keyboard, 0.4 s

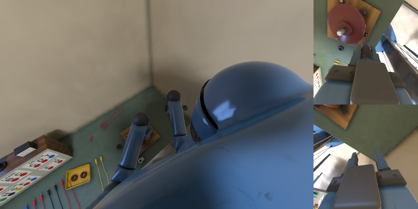R 96 751 417, 0 100 0, 4 0 100, 52. L -77 740 266, 0 100 0, 80 0 -60, 30. Base. Camera 951, 0 83 56, 100 0 0

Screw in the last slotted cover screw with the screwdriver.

L> r7 q22 x10
